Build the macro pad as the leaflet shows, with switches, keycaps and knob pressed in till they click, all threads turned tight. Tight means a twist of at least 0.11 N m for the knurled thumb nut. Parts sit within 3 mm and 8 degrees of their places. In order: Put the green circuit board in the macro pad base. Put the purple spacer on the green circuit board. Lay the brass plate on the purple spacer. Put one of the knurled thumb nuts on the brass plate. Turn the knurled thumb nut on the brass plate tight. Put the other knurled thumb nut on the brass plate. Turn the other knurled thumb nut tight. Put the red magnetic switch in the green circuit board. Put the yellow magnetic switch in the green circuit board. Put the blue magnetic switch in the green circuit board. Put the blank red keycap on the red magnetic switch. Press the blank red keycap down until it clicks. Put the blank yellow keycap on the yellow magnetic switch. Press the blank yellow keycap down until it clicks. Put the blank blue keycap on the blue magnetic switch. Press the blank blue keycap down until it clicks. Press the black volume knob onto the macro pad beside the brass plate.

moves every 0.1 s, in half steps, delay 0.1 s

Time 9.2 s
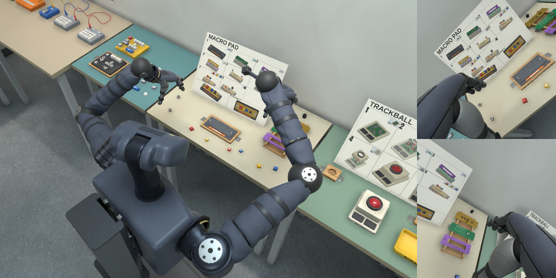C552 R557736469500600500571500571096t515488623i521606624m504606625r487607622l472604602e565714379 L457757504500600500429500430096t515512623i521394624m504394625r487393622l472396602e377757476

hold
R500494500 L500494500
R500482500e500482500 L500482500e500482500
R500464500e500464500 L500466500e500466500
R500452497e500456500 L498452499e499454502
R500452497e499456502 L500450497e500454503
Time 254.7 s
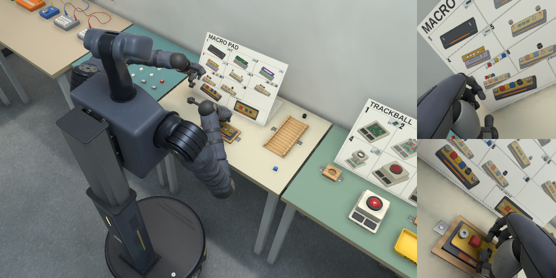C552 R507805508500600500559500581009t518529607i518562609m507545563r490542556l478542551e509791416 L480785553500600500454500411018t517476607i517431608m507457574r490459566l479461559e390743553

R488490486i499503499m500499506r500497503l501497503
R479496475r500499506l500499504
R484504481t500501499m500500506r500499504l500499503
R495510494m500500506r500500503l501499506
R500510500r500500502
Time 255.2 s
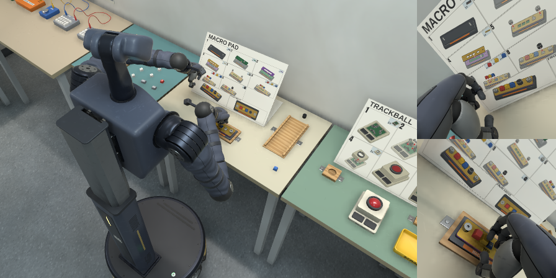C552 R503804504501600500559500581011t517528607i517565608m507544570r490540562l478540555e507791414 L480785553500600500454500411018t517476607i517431608m507457574r490459566l479461559e390743553

R500512500r500500502
R498514499r500500502
R500516497i500501502r500500502
R500520497i500501503r500500502
R500522497
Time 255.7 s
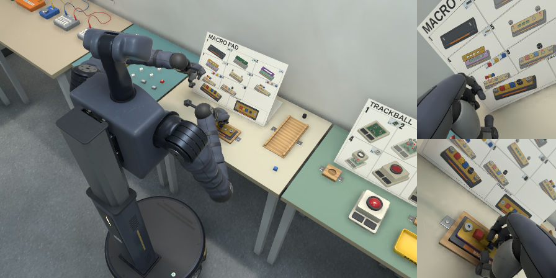C552 R504805505501600502559498581010t518529606i518565605m507544574r490540565l479539559e507791413 L480785553500600500454500411018t517476607i517431608m507457574r490459566l479461559e390743553

R498522496i499501504
Ri499502505
hold
Ri499503505
R498520496t499496500i498508505
R498510496i498509506e506498502
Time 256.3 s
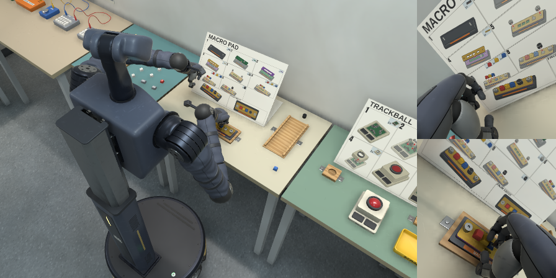C552 R504805505501600503559497581010t518529606i518564606m507544574r490540566l479539559e507792413 L480785553500600500454500411018t517476607i517431608m507457574r490459566l479461559e390743553

R500496497i498510506
R505476496i498510505
R513462492t500499500
R531464475i500500499
R553476455500498500500i501495497
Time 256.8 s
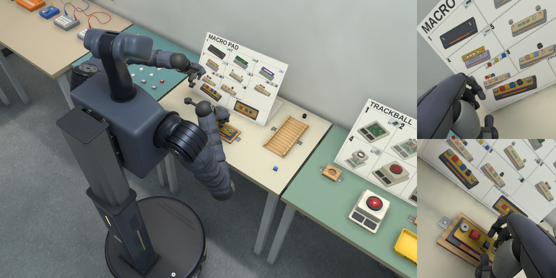C552 R505801504500600500559500581020t517525606i516575611m507544574r490540566l479539559e509791415 L480785553500600500454500411018t517476607i517431608m507457574r490459566l479461559e390743553

R573490437i501495497
R586498427500498500500
R591500423500496500500
R591500423500496500500
R591500423500496500500e542438392
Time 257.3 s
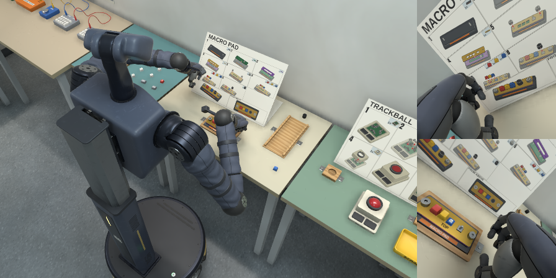C552 R527797484500600500557500582018t517524606i517570608m507544574r490540566l479539559e522781388 L480785553500600500454500411018t517476607i517431608m507457574r490459566l479461559e390743553

R592500422500496500500e534428393
R594500423e521428401
R591500423500498500500e510430413
R586498427498496499500e502438427
R583500432
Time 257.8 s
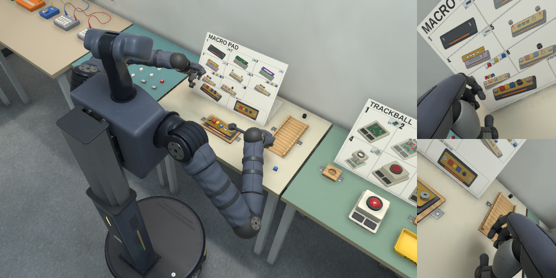C552 R550798465500600500554500584018t517524606i517570608m507544574r490540566l479539559e527766366 L480785553500600500454500411018t517476607i517431608m507457574r490459566l479461559e390743553

R569512444
R551526458500500500500
R528538476
R510544490
R501528498
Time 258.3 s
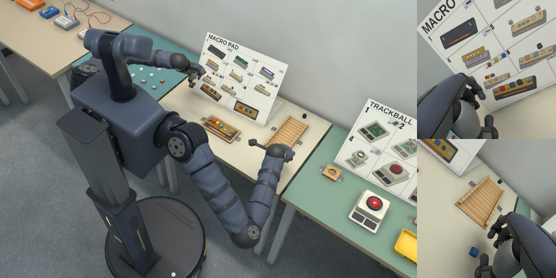C552 R566802452500600500553500585018t517524606i517570608m507544574r490540566l479539559e524758356 L480785553500600500454500411018t517476607i517431608m507457574r490459566l479461559e390743553

R499508502
hold
R500500500
R500504500t500502500i500497499
R503516500500498500500t500501500i500496499
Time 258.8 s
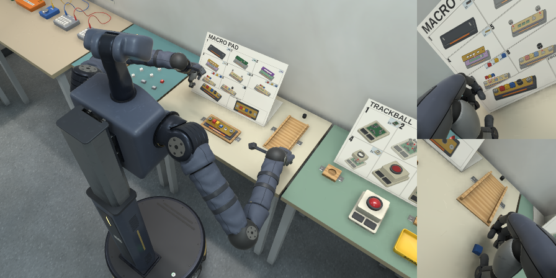C552 R566806451500600500553500585018t517524606i517570608m507544574r490540566l479539559e523760357 L480785553500600500454500411018t517476607i517431608m507457574r490459566l479461559e390743553

R503530500i500498500
R503536500t501502499i501497499
R502532501t501507498i501493497m500500497r500500497l500500498
R500518500t500501500i500501500m499500501r500500501l500501500
Rr500500501l500500501
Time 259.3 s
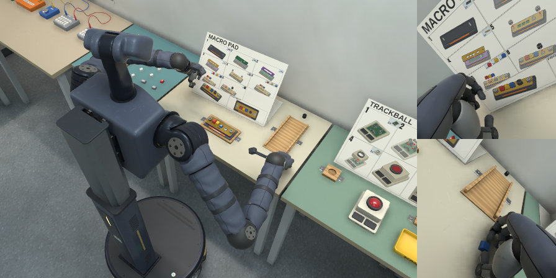C552 R567814451500600500552500585009t517529605i518563606m507544572r490540564l479539558e522762358 L480785553500600500454500411018t517476607i517431608m507457574r490459566l479461559e390743553

Rl500500501
Rt500498501
Rt500503500i500496500
Rt500504500
Ri500495500
Rt501503500i501495500
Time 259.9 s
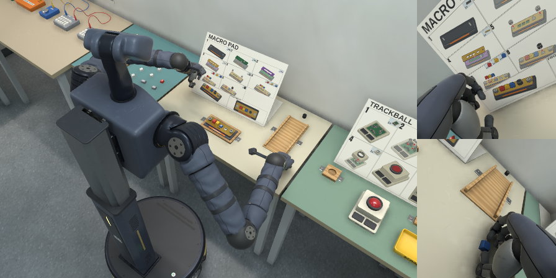C552 R567814451500600500552500585010t517529606i517565608m506544574r490540566l479539560e522762358 L480785553500600500454500411018t517476607i517431608m507457574r490459566l479461559e390743553

Ri501495500
Rt500502500i500495500
Rt500502500i500495500
Rt500500499i500498499m500500499
Rt501504498i501495497m500500497r500501498l500501498
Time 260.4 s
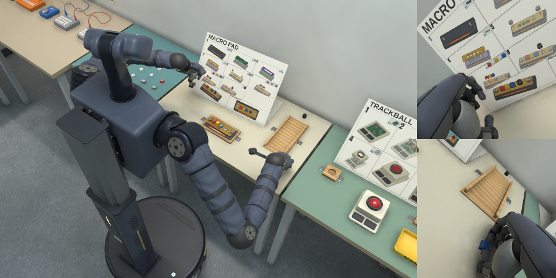C552 R567814451500600500552500585005t517531607i518560609m506543574r490540566l479539560e522762358 L480785553500600500454500411018t517476607i517431608m507457574r490459566l479461559e390743553

Rt501508496i502492495r500500497l501500497
Rm500500497r500500497l501500497
R500500500t501510496i502490495m500500497r500500497l501501497
R500496500t500510495m501500497r500500497l501500498
R500488500m501500497r500500497l500500498
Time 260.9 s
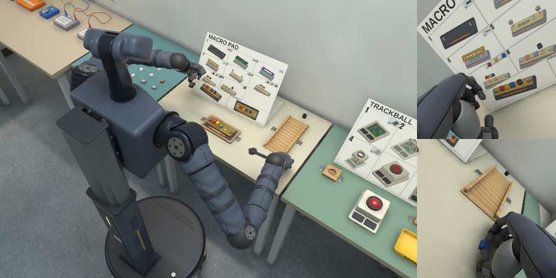C552 R567814451500600500552500585005t518532607i519560608m506544570r490540562l479540556e522762358 L480785553500600500454500411018t517476607i517431608m507457574r490459566l479461559e390743553

R500482500m500500497r500500497l500500498
R500478500
R499478502m500500497r500501497l500501498
R499486502
R500494500
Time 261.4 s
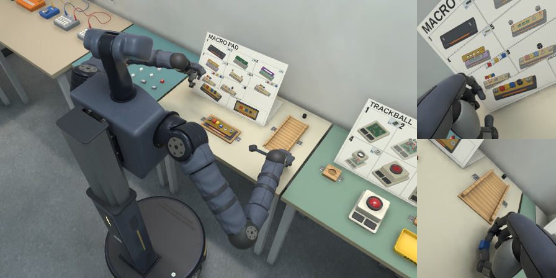C552 R567809451500600500552500585005t518532607i519560608m506544565r490541558l479540553e523760357 L480785553500600500454500411018t517476607i517431608m507457574r490459566l479461559e390743553

Rm500501498r499501499l500501499
hold
R500496500
R499476502m500501499r500501499
R494456505
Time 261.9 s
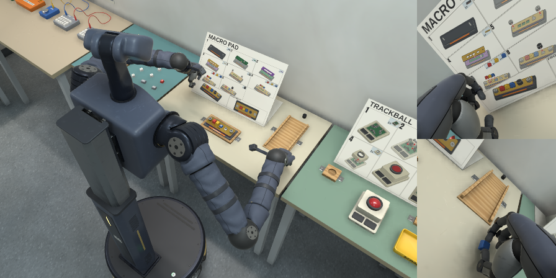C552 R567807451500600500553500585005t518532607i519560608m507545563r490542557l478541551e523760357 L480785553500600500454500411018t517476607i517431608m507457574r490459566l479461559e390743553

R476456519
R460468538500502500500
R440482558500504500500
R425494572500504500500
R416500580500506500500
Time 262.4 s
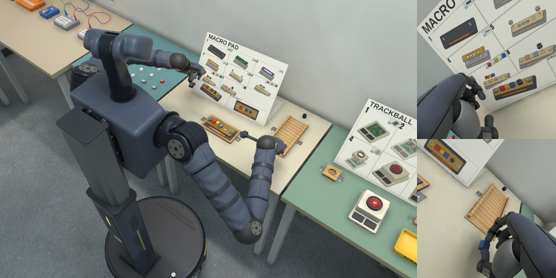C552 R556799461500600500554500584006t518532607i519560608m507545562r490542556l478541551e527761361 L480785553500600500454500411018t517476607i517431608m507457574r490459566l479461559e390743553

R412500582500506500500
R412498582502506501500
R414500580502506501500
R414500580500506500500
R414500580500506500500
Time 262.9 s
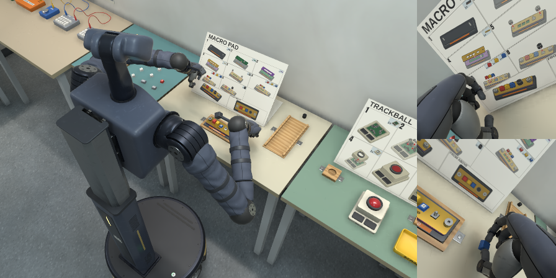C552 R533799484500600500559500581006t518532607i519560609m507545562r490542556l478541551e525779386 L480785553500600500454500411018t517476607i517431608m507457574r490459566l479461559e390743553

R417500576500506500500
R423502570500504500500
R437508558500504500500
R454518543
R475528524
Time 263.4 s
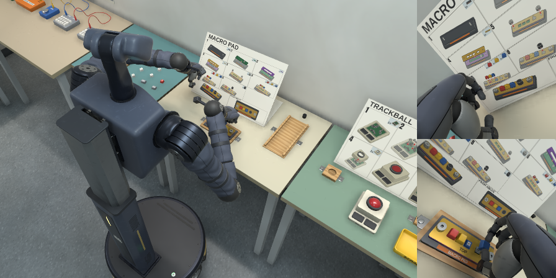C552 R512800503501600500563500578006t518532607i519560609m507545562r490542556l478541551e514789413 L480785553500600500454500411018t517476607i517431608m507457574r490459566l479461559e390743553

R491532508
R497522500
hold
hold
R500500500
hold
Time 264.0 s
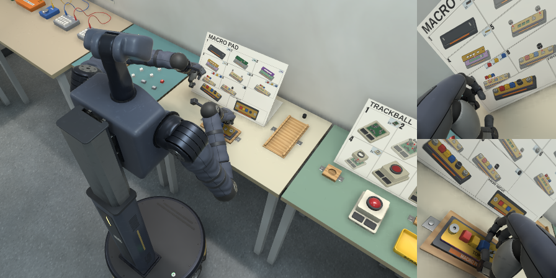C552 R510805505500600500563500578006t518532607i519560609m507545562r490542556l478541551e511790414 L480785553500600500454500411018t517476607i517431608m507457574r490459566l479461559e390743553

hold
R502502501t502510495r500501500
R502504501
R500506500
R500508500
R500506500
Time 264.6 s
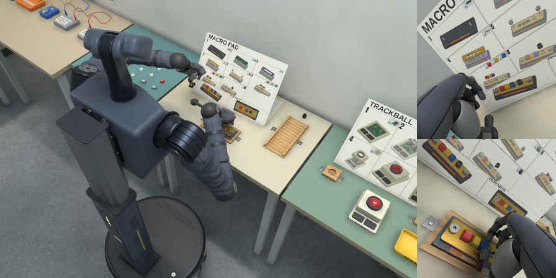C552 R510806505500600500563500578006t519532607i519560608m507545562r490543556l478541551e511790413 L480785553500600500454500411018t517476607i517431608m507457574r490459566l479461559e390743553

R500506500
hold
hold
R500502500t500505498i500495498
R500500500t501500500i500499500
R500498500t500498500i500501500
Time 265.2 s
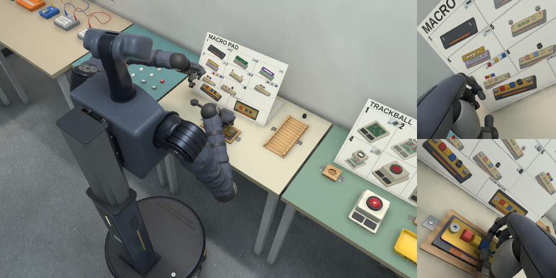C552 R510807505500600500563500578006t519532607i519560608m507545562r490543556l478541551e511790413 L480785553500600500454500411018t517476607i517431608m507457574r490459566l479461559e390743553

R500496500t500496501i500503500
R500490500t500495501i500505500
R497484498t500498500i500505500m500499502r500499502l500499501
R485486487t499500499i499503499m500498507
R476494475m500498507r500498506l500498505
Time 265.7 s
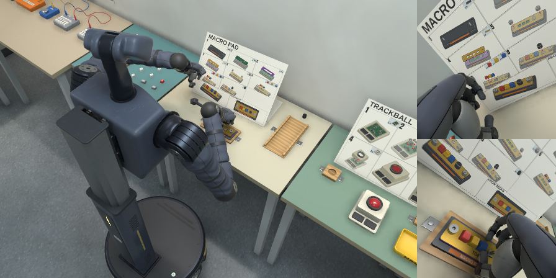C552 R510805505500600500563500578013t519527608i519564609m507545563r490543557l478541552e511790414 L480785553500600500454500411018t517476607i517431608m507457574r490459566l479461559e390743553

R483504480t499501499m500499507r500499504l500499504
R495508494m500500505
R500510500m500500504r500500502l501500502
R500512500r500500502
R500516500r500500502l501500502
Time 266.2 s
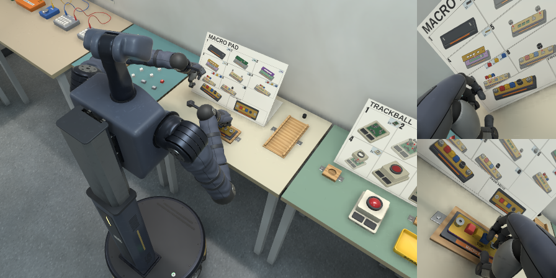C552 R507805501501600501563499578011t518528606i518565606m507543573r490541562l478540556e509791411 L480785553500600500454500411018t517476607i517431608m507457574r490459566l479461559e390743553

R501518498i499501502r500500502l500500502
R500520497i499502503
R500522497i499502504
R501522496i499503505r500499501
hold
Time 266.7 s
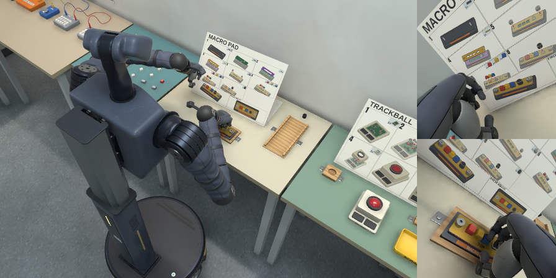C552 R507806502501600502563498578010t518529606i518563605m507543574r490541565l478539559e509791410 L480785553500600500454500411018t517476607i517431608m507457574r490459566l479461559e390743553

Ri499504506
hold
R501520496t499496500i497510506
R500512497i497511506
R501498496i497512506
R507478498496502502500i497512506
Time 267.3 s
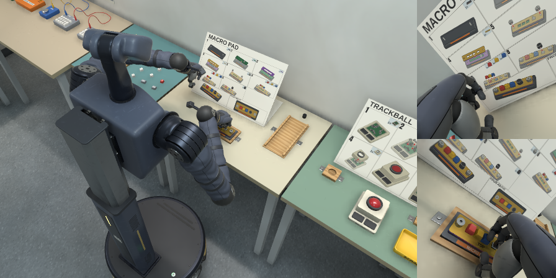C552 R506805502501600502563498578013t517526606i518565606m507543574r490540566l478539559e509791410 L480785553500600500454500411018t517476607i517431608m507457574r490459566l479461559e390743553

R517462497498506503500t500499500i498511504
R538464493500510503500i500500499
R562478486502516504500i501494496e524490491
R590490479505528506500e526488475
R609496476510536507500i501496498e521490468
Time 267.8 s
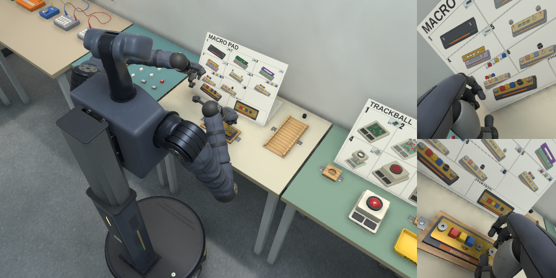C552 R514798500498600502569500573020t517524606i516574610m507543574r490540566l478539559e512790412 L480785553500600500454500411018t517476607i517431608m507457574r490459566l479461559e390743553

R615500473510542507500e514494471
R615502473511546508500e508496479
R612500473514548505500e506496485
R610500472515548503500
R613500471513548502500
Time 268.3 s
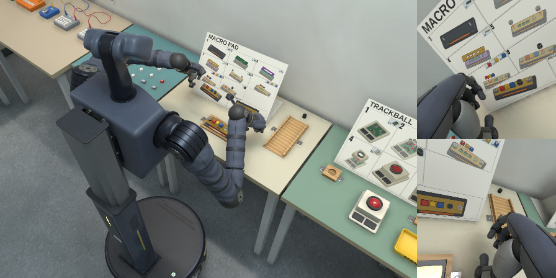C552 R545798493494599514592500540017t517524606i517570608m507543574r490540566l478539559e516788405 L480785553500600500454500411018t517476607i517431608m507457574r490459566l479461559e390743553

R613500474513546502500
R611500487513544502500
R612500503513540499500
R608500525510534497500
R603500546507526498500e541472570
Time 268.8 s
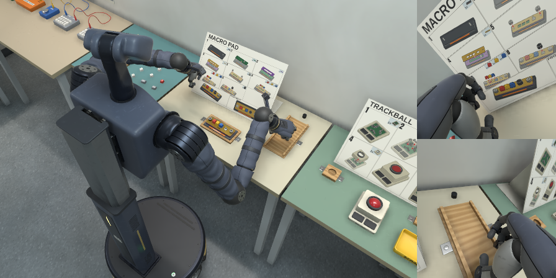C552 R577798489500596528600501498017t517524606i517570608m507543574r490540566l478539559e519787410 L480785553500600500454500411018t517476607i517431608m507457574r490459566l479461559e390743553

R599500561
R596502568
R581506579
R564508589
R539516588500500497500
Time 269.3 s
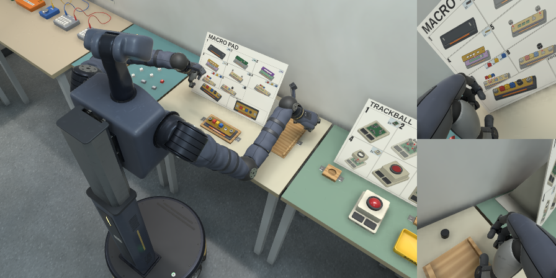C552 R603799505503595531599501487017t517524606i517570608m507543574r490540566l478539559e530776431 L480785553500600500454500411018t517476607i517431608m507457574r490459566l479461559e390743553

R516522579
R497524562
R487522545
R488514523
hold
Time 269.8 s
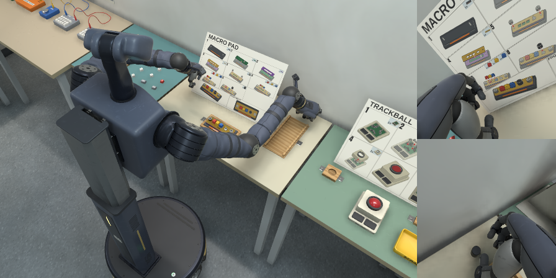C552 R608805523504595530599500486017t517524606i517570608m507543574r490540566l478539559e531766448 L480785553500600500454500411018t517476607i517431608m507457574r490459566l479461559e390743553

hold
hold
R502516504t500499500i500498499
R502530507t500504499i501494498m500500499r500500499l501500499
R501534506t500500499i500498499m500501500r500500501l500500501
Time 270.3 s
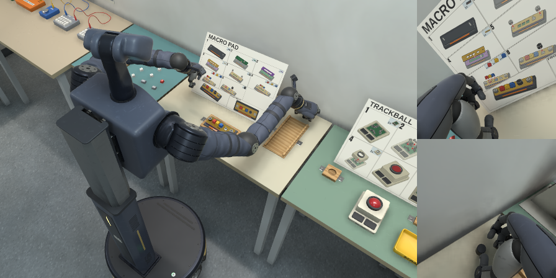C552 R607808524504595530599500487017t517524606i517569608m507543574r490540566l478539559e531766448 L480785553500600500454500411018t517476607i517431608m507457574r490459566l479461559e390743553

R502528501t501505499i501495499m500500499r500501499l500500499
R502516501t500500501i499502501m500500501r500500501l500500501
R500504500t500502500i500498500m499500500r500500499l501500500
Rt500499501i500503501m500500501r500500501l500500501
hold
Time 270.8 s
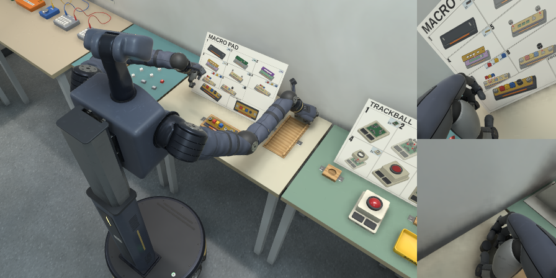C552 R608813525504595531599500487012t517527606i517566607m506543574r490540565l479539559e530766450 L480785553500600500454500411018t517476607i517431608m507457574r490459566l479461559e390743553

R500500500t500503501i500497501
Rt500505500
Ri500495500
Ri501495500
Ri501495500
Rt500499499i500498499
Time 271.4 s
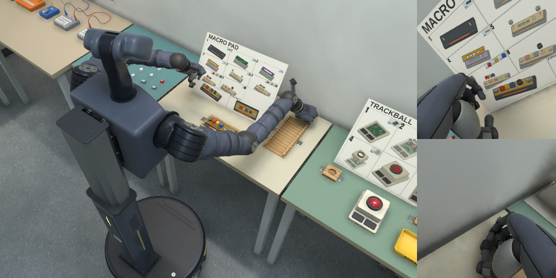C552 R608813525505595531599500487007t517531606i518562608m507543574r490540566l478539560e530766450 L480785553500600500454500411018t517476607i517431608m507457574r490459566l479461559e390743553

Rt501503498i501496497m500500498r500500498l501500498
Rt501507496i501494495m500500497r500500497
Rt501508497i501493496m500500497l501500497
R500498500t501509496i502491496m500500497r500500497
R500494500t501508497m500500497r500500497l501500498
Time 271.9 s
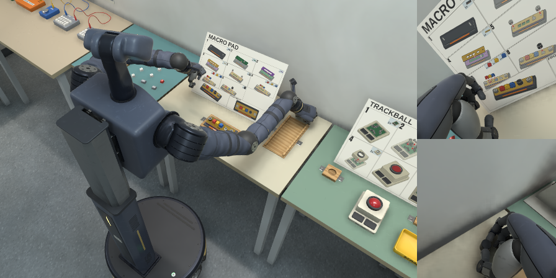C552 R608813525504595531599500487005t518532606i518561607m507543571r490540564l479539558e530766450 L480785553500600500454500411018t517476607i517431608m507457574r490459566l479461559e390743553

R500488500m500500497r500500497l500500498
R501482498m500500497r500500497l500500498
R500476500
R500476500t501508496m500500497r500501497l500501498
R500484500
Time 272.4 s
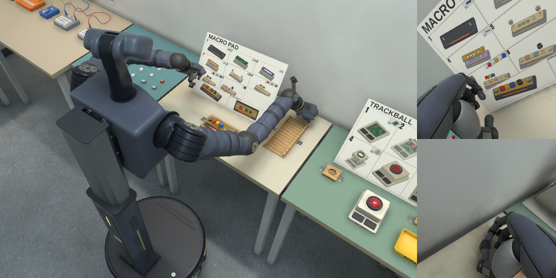C552 R608809525504595531599500487005t518532606i519561608m507543567r490540560l479539554e531766449 L480785553500600500454500411018t517476607i517431608m507457574r490459566l479461559e390743553

hold
Ri501490495m500501498r499501498l500501498
hold
R501498496
R507482480m500501499r500502499l500501499
R511466461
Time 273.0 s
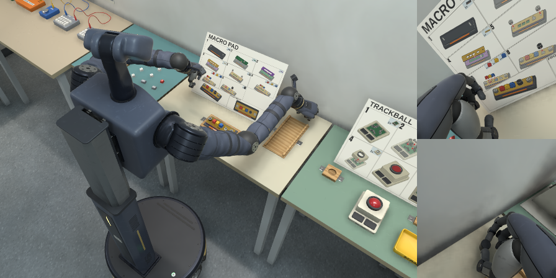C552 R608807525504595531599500487005t518532606i519561608m507544563r490542556l478541551e531766449 L480785553500600500454500411018t517476607i517431608m507457574r490459566l479461559e390743553

R500462436
R478466415e499546417
R450476406
R426486408
R408494420499494502500
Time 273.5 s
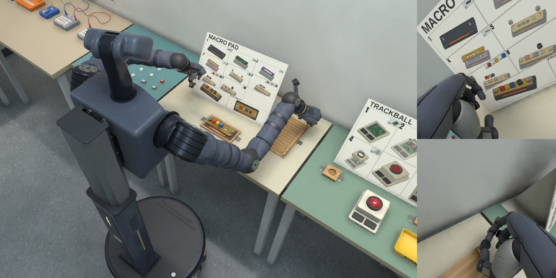C552 R604798506505595531599499486006t518532606i519561608m507545563r490543556l478542551e530775432 L480785553500600500454500411018t517476607i517431608m507457574r490459566l479461559e390743553

R397498434499488502500
R389502448502476501500e456534408
R386504459502462501500
R384504482499454502500
R384504509500450503500
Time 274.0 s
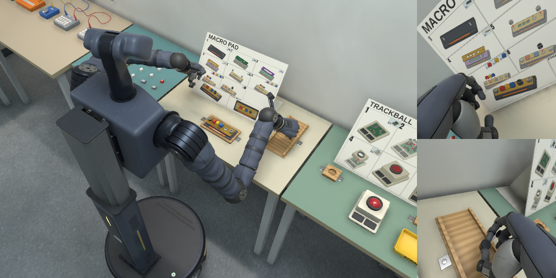C552 R576797489500595532600499504006t518532606i519561608m507545563r490543556l478542551e518787407 L480785553500600500454500411018t517476607i517431608m507457574r490459566l479461559e390743553

R388504524500448503500
R391504527502448501500
R391504527502446501500
R388502527500448503500e503498485
R390502528500452503500
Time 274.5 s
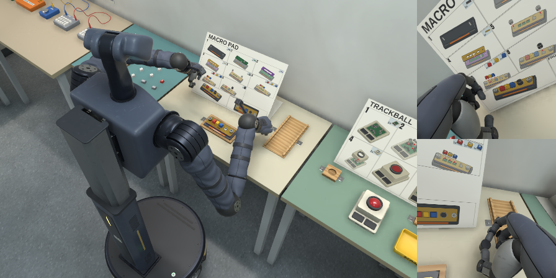C552 R541798495483595527584499554006t518532606i519561608m507545563r490543556l478542551e514788396 L480785553500600500454500411018t517476607i517431608m507457574r490459566l479461559e390743553

R395502527502458501500
R408504524502468501500
R424506519502476501500
R452518512502486501500
R478528506500492503500
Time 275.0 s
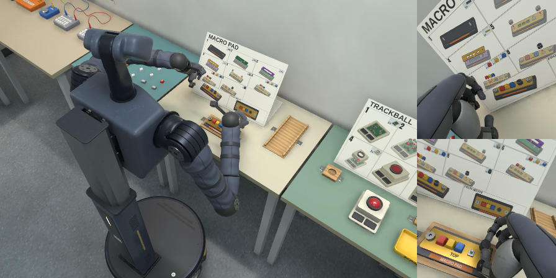C552 R518799500475595521564499577006t518532606i519561608m507545563r490543556l478542551e511789398 L480785553500600500454500411018t517476607i517431608m507457574r490459566l479461559e390743553

R494520501
R500508500500500500500
hold
hold
R500500500
